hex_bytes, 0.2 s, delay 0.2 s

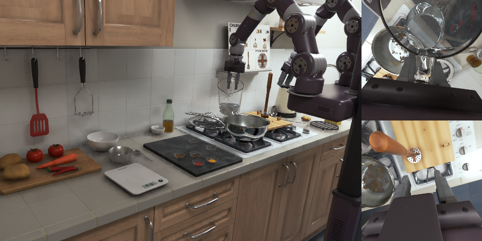R 599 291 1816, -19 94 29, 85 0 53, 50. L 272 284 1575, 0 100 -1, -96 0 28, 26. Base. Camera 603, 2 29 96, 100 -6 0

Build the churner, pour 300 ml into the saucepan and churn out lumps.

8008008008008008007709EB8F586080183184DFFF800800800
